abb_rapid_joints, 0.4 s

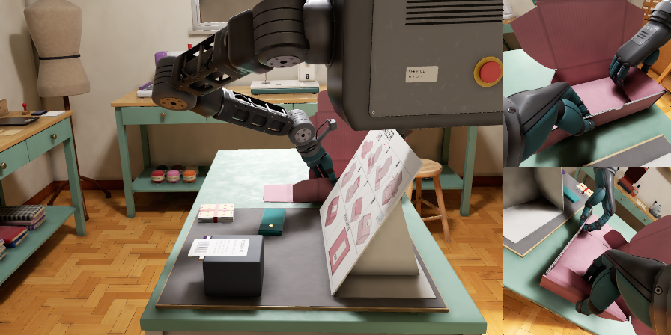R joints 48 34 -67 85 72 -62 -41, 524 -103 867, 0 -19 -98, 14 97 -18, 43, tips 15 16 125, 21 73 125, 4 75 123, -12 72 122. L joints 64 46 -101 108 39 -37 89, 460 63 874, -22 -44 -87, -97 11 20, 0, tips 16 -40 124, 18 -54 125, 5 -56 125, -13 -56 121. Torso joints 440. Base. Camera -870 338 1362, 95 -3 -31, -4 -100 -3
T_ROB_R: MoveAbsJ [47.8,33.5,-67.1,84.8,72.1,-62.4,-41.3], vmax, fine, tool0;
T_ROB_R: g_MoveTo 43.2;
T_ROB_R: Set_thumb [14.6,15.6,124.8];
T_ROB_R: Set_index [21.5,73.1,125.2];
T_ROB_R: Set_middle [4.3,74.5,123.3];
T_ROB_R: Set_ring [-12.4,71.7,121.6];
T_ROB_L: MoveAbsJ [63.7,46.4,-101.2,107.8,39.3,-36.7,88.7], vmax, fine, tool0;
T_ROB_L: g_MoveTo 0.0;
T_ROB_L: Set_thumb [15.9,-40.4,124.0];
T_ROB_L: Set_index [17.9,-54.2,125.1];
T_ROB_L: Set_middle [4.6,-55.6,124.8];
T_ROB_L: Set_ring [-12.8,-56.5,121.0];
Set_torso [440.5];
Set_base [0.0,0.0,0.0];

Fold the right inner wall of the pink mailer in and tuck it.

T_ROB_R: MoveAbsJ [47.6,33.5,-68.3,83.7,70.9,-63.8,-40.3], vmax, fine, tool0;
T_ROB_R: g_MoveTo 28.4;
T_ROB_R: Set_thumb [15.3,28.5,123.5];
T_ROB_R: Set_index [21.3,69.0,124.9];
T_ROB_R: Set_middle [4.1,71.0,125.2];
T_ROB_R: Set_ring [-12.4,69.8,121.6];
T_ROB_L: MoveAbsJ [63.9,46.8,-100.9,108.9,39.4,-37.7,89.0], vmax, fine, tool0;
T_ROB_L: g_MoveTo 30.0;
T_ROB_L: Set_thumb [14.6,-21.1,124.2];
T_ROB_L: Set_index [17.0,-69.9,125.2];
T_ROB_L: Set_middle [4.6,-68.4,124.8];
T_ROB_L: Set_ring [-12.7,-71.7,120.8];
Set_torso [439.4];
